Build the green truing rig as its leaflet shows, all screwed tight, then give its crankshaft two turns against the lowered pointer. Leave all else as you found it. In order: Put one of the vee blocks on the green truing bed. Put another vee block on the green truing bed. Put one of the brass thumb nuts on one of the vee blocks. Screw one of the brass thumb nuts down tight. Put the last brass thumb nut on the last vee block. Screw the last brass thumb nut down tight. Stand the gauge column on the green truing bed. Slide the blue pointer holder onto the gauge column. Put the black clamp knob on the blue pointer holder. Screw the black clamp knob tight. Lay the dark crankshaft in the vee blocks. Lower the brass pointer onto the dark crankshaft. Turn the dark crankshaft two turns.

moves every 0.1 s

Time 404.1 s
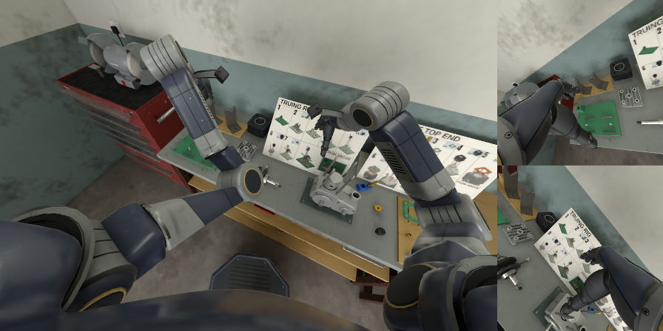C555 R558601348500600500510500599096t515488623i521606624m504606625r487607622l472604602e607591280 L461588373496600508494507400096t515512623i521394624m504394625r487393622l472396602e492593302

L477484506508497504500e472513513
L476485505508497505500e469514512
L476487504507498505500e465515511
L478489503507499506500e460516509
L479493501506499507500e457518506
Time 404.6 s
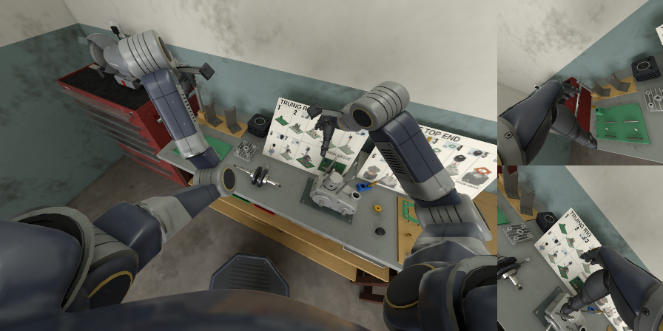C555 R558601348500600500510500599096t515488623i521606624m504606625r487607622l472604602e608591280 L449580377485597521497521402096t515512623i521394624m504394625r487393622l472396602e474601308

L481499498504500507500e456518502
L482506496502501507500e454518498
L482512495501501506500e453518493
L481518493499500505500e454518487
L479523490498499504500e456518482
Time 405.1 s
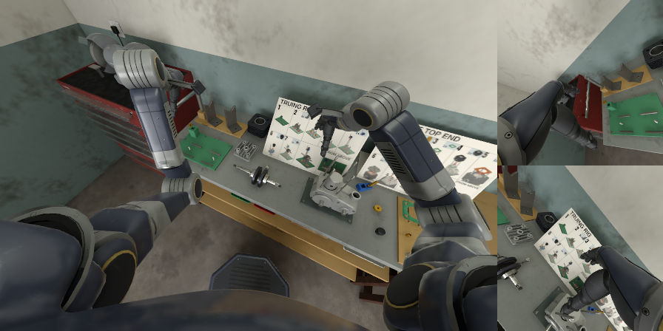C555 R558601348500600500510500599096t515488623i521606624m504606625r487607622l472604602e608591280 L438585375473593524493523403096t515512623i521394624m504394625r487393622l472396602e449611305

L478526487499498503500e459519477
L477528485499497501500e464518473
L478528483499496499500e469517469
L480528482500496498500e474516467
L484527481500496496500e480515466
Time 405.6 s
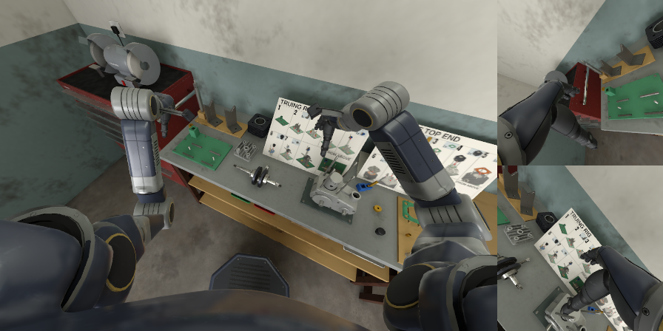C555 R558601348500600500510500599096t515488623i521606624m504606625r487607622l472604602e608591280 L426600367470593521499521402096t515512623i521394624m504394625r487393622l472396602e430621289

L489525480500496495500e486513466
L493523481501497494500e490511467
L497522482501497493500e494510469
L500519482500497492500e498509473
L502515484500498492500e500507476
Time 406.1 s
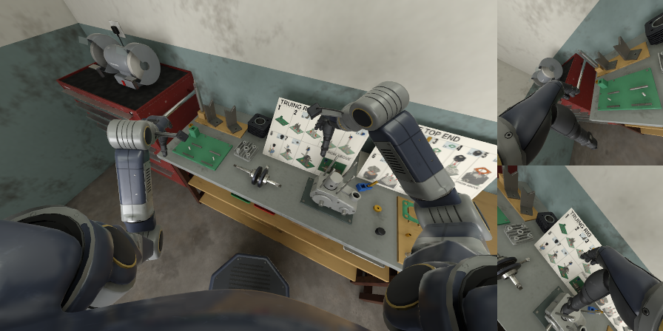C555 R558601348500600500510500599096t515488623i521606624m504606625r487607622l472604602e608591280 L424613357481596520508522403096t515512623i521394624m504394625r487393622l472396602e426627271

L504512486501498492500e502506479
L505510488501498493500e503505482
L506507490501498494500e503504486
L505505492501499494500e503503489
L504503494501499495500e503502492
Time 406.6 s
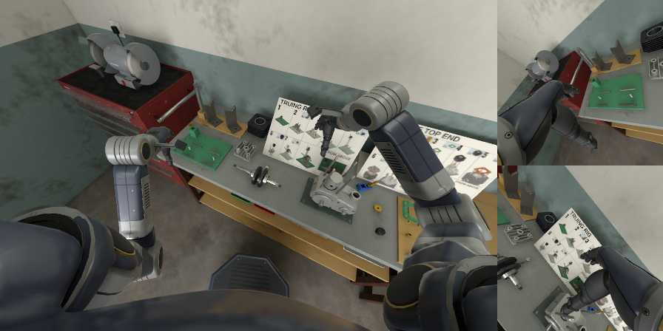C555 R558601348500600500510500599096t515488623i521606624m504606625r487607622l472604602e608591280 L427619351493597522514523404096t515512623i521394624m504394625r487393622l472396602e428630261

L503502496501499497500e502501495
L501501497
L500500498
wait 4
L500499498
hold
L499499498
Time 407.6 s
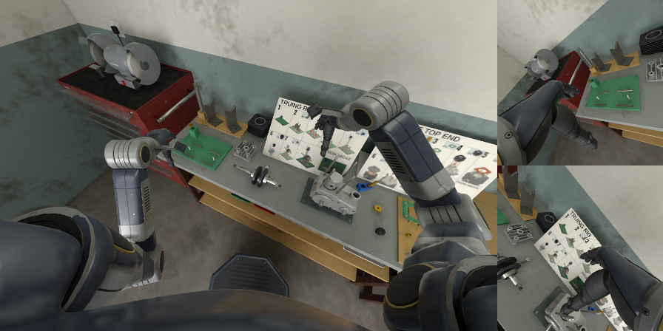C555 R558601348500600500510500599096t515488623i521606624m504606625r487607622l472604602e608591280 L428619350495597523515523404096t515512623i521394624m504394625r487393622l472396602e429631260

hold
hold
hold
B502504497
B507512490
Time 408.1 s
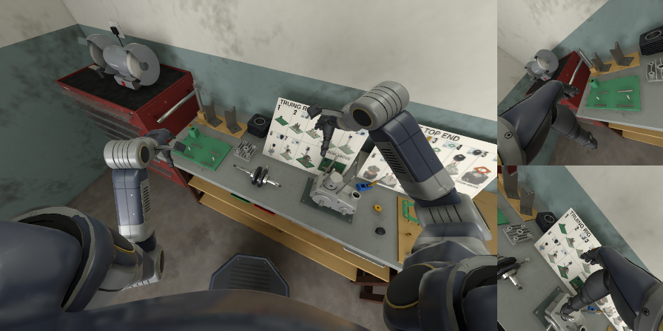C555 R558601348500600500510500599096t515488623i521606624m504606625r487607622l472604602e607591281 L427619350495597523515523404096t515512623i521394624m504394625r487393622l472396602e428631259

B513522481
B519532474
B524541467
B528547461
B531551457
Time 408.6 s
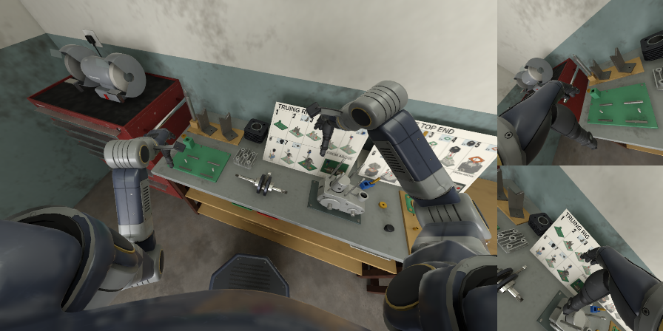C555 R558601349500600500510500599096t515488623i521606624m504606625r487607622l472604602e610591281 L428619351495597523515523404096t515512623i521394624m504394625r487393622l472396602e431631257

B532553455
B533554454
B532552456
B529548459
B525542464
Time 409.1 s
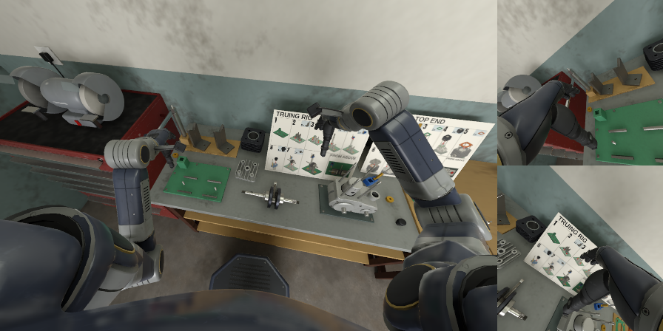C555 R558601348500600500510500599096t515488623i521606624m504606625r487607622l472604602e610591280 L428619350495597522515523404096t515512623i521394624m504394625r487393622l472396602e432631256

B521535471
B515526479
B509516487
hold
hold
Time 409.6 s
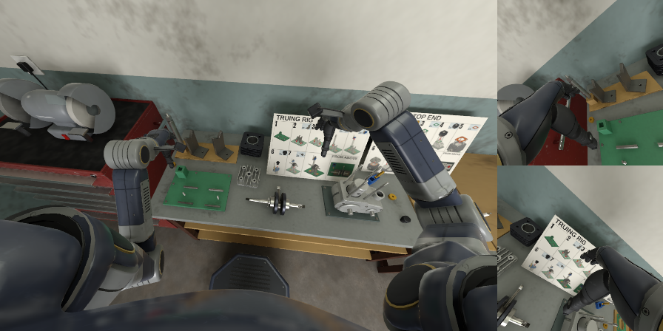C555 R559601348500600500510500599096t515488623i521606624m504606625r487607622l472604602e609591279 L428619350495597522515523404096t515512623i521394624m504394625r487393622l472396602e430631259

hold
hold
hold
hold
hold
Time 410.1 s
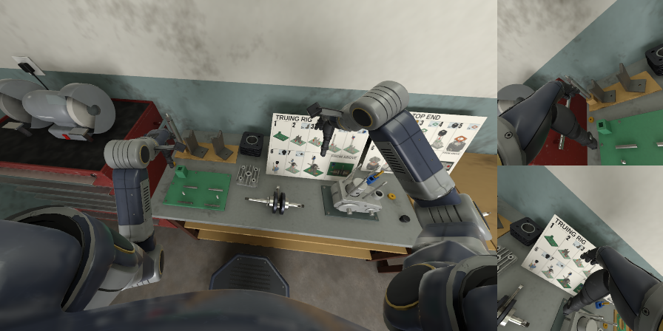C555 R558601348500600500510500599096t515488623i521606624m504606625r487607622l472604602e608591280 L428619350495597522515523404096t515512623i521394624m504394625r487393622l472396602e429631259

hold
hold
hold
L502501504499498500500
L506503510499495499500t500496501i500504501m500504500r500504500l500503502
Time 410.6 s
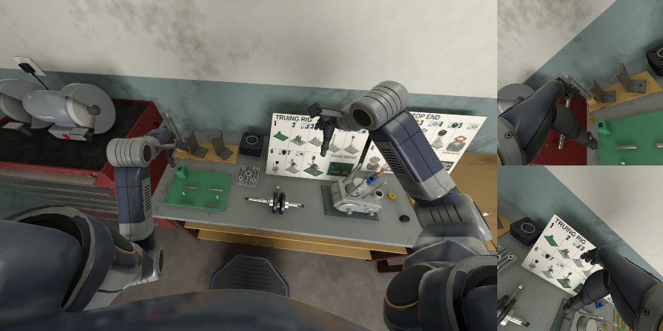C555 R558601348500600500510500599096t515488623i521606624m504606625r487607622l472604602e608591281 L428619352495598522517522404096t515512623i521394624m504394625r487393622l472396602e428630261

L511505518498492499500t500489501i500512501m500512500r500512500l500509505
L516506525497489499500i500513501m500512500r500512500
L520507532496486499500t500487500i500511500m500512500r500512500l501509504
L522508536496483498500t500488500i500511500m500512500r500512500l501510503
L523508537496483498500t500487500i500511500m500512500r500512500l501510502
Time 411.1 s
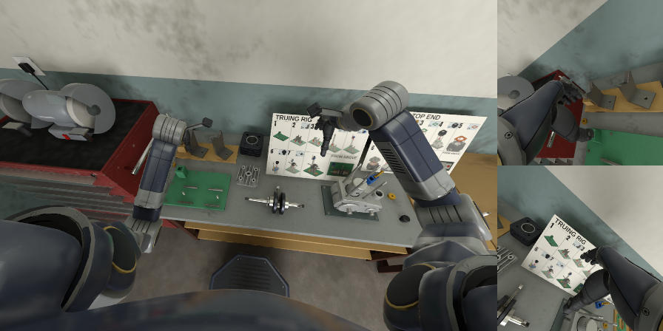C555 R558601348500600500510500599096t515488623i521606624m504606625r487607622l472604602e608591280 L438624368493599513542514410065t515494624i521414626m504413625r488413622l473411609e424624278

L523508537497483498500t500487500i500511500m500512500r500512500l500512501
L522508536497483497500t500488500i500511500m500512500r500512500l500511500e512476545
L522509536497483497500t500496500i500502500m500501500r500506500l500506500
L522509536497483497500t501484498i500509499m500504499r500504500l500504500
L522509536497483496500t500498500i500503500m500503500
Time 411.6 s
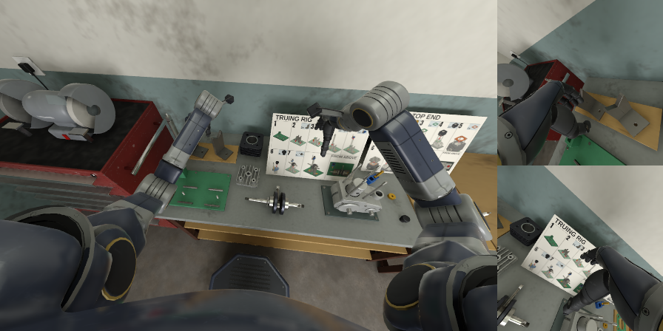C555 R558601348500600500510500599096t515488623i521606624m504606625r487607622l472604602e608591280 L451629389496600503569505428036t516476624i521427625m504424625r488425622l473423609e432611303

L519510533498485496500t501490498i500509499m500506499
L517513528499487497500t499505500i500499500m500502500
L512515519499491498500i500498500
L506515511499495499500t499506501
L501512504500497499500
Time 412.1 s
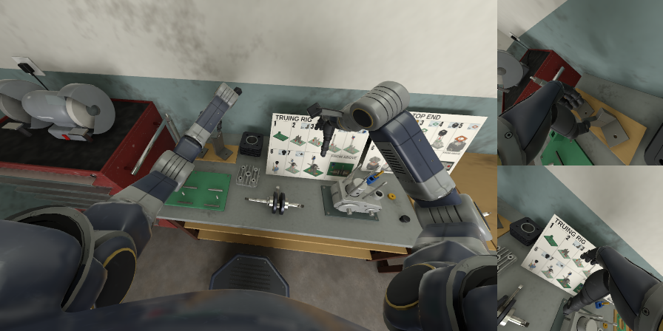C555 R558601348500600500510500599096t515488623i521606624m504606625r487607622l472604602e607591280 L458637400499600499582500442037t515479624i521427625m504427625r488426622l473424609e445599314

L499508500
L499504499
hold
hold
hold
L500502498
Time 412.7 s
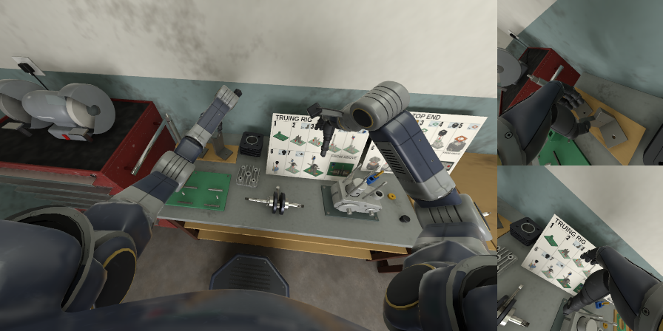C555 R558601348500600500510500599096t515488623i521606624m504606625r487607622l472604602e608591280 L458639401500600500582500443038t515480624i521427625m504427625r488426622l473424609e446600314

L500506498
L501512498
L501518498
L500524499
L500526499t500496500i500504500m500503500r500504500l500504500
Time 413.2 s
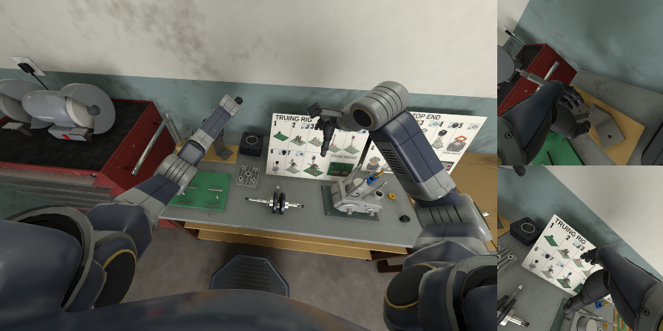C555 R558601348500600500510500599096t515488623i521606624m504606625r487607622l472604602e608591280 L458648400500600500582500443038t515480624i521427625m504427625r488426622l473424609e447602313

L500526498t500495500i500505500m500504500r500505500
L499524498i500505500m500504500r500505500l500504500
L499519499t500496500i500504500m500504500r500504500l500504500
L499515499m500501500
L500510499t501486497i500507498m500503499
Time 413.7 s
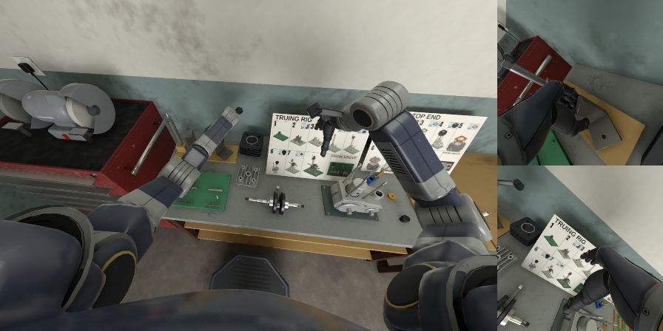C555 R558601348500600500510500599096t515488623i521606624m504606625r487607622l472604602e608591280 L458660400500600500582500443025t515473624i521434625m504432625r488433622l473431609e449603312

L500506499t500497499i500502499m500501500
Lt501490498i500505499m500503500
L499500498t500506502i500496501m500500501
Lt500502502i500500502m500502501r500504500l500504500
Lt499506501i500501501m500504500r500505500l500505500
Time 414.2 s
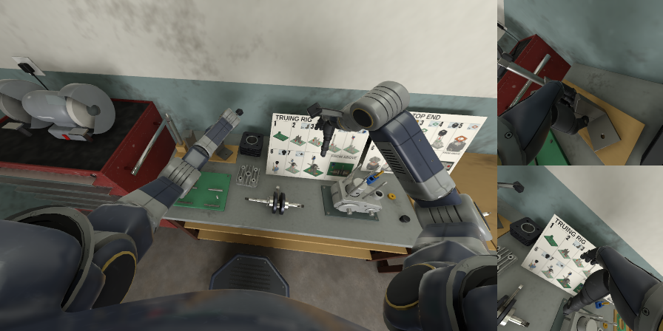C555 R558601348500600500510500599096t515488623i521606624m504606625r487607622l472604602e608591280 L458661400500600500582500443020t515470624i521436626m504435625r488435622l472433609e449604311

Li500504500m500505500r500505500l500505500
Li500507500m500505500r500505500l500505500
Lt500501500i500505500m500505500r500505500l500505500
Li500506500m500505500r500505500l500506500
Lt500499500i500503499m500501500r500507500l500507500
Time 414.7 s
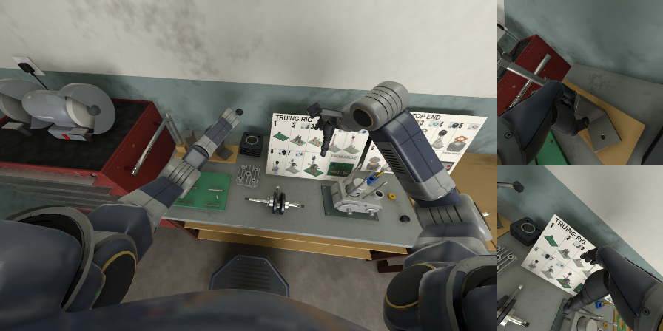C555 R558601348500600500510500599096t515488623i521606624m504606625r487607622l472604602e608591280 L458661400500600500582500443016t515472624i521442626m504442626r487442622l472441609e449604311

Lt501490497i500507497m500502498r500502499
Lt502477493i499513495m500505497r500505498
Lt504467485i499519491m500508495r501507497
Lt504468485i498520491m500509496r501506498
Lt504468485i496522490m501510496l500501500
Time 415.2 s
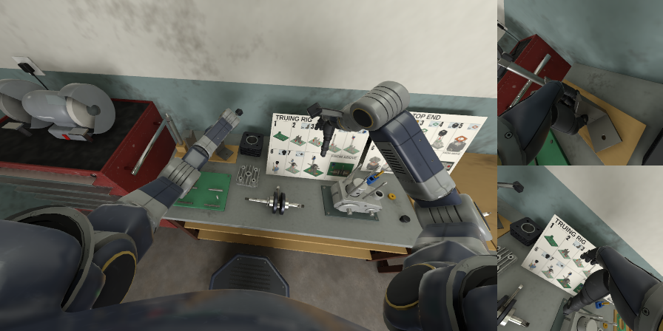C555 R558601348500600500510500599096t515488623i521606624m504606625r487607622l472604602e608591280 L458661400500600500582500443007t516466623i528445625m504444624r488444622l472446609e449604311

Lt503467484r501506497
hold
hold
L500495498
L500490498
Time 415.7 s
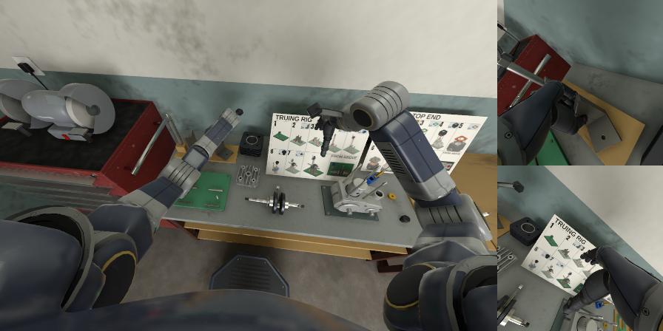C555 R558601348500600500510500599096t515488623i521606624m504606625r487607622l472604602e608591280 L459661400500600500582500443007t515466623i523444626m505444625r488444621l472446609e449604311

L500482498500501500500
L499474498501502500500t506467484i497523489r500504499e492496503
L498472496501504500500e488499500
L497472492500507500500
L496479489499511500500
